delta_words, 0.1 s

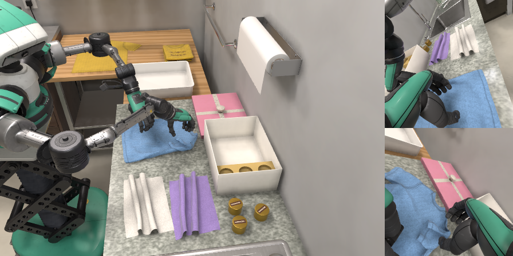R -50 800 948, 3 100 3, 73 -4 68, 43, tips 15 18 124, 21 76 125, 4 76 125, -12 77 122, -27 78 109. L -215 789 967, -2 100 2, -58 -3 82, 50, tips 15 -14 124, 21 -79 125, 4 -79 125, -12 -80 121, -28 -82 109. Base. Camera 890, 0 64 77, 100 0 0

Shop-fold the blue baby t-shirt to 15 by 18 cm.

R right 2 down 7 away 6 tipnear 1 ccw 2 tipleft 1 open 1t500500500i500500500m500500500r500500500l500500500 L left 18 down 10 near 34 tipaway 2 cw 7 tipleft 1 open 1t500499500i500500500m500501500r500501500l500500500 B500500500
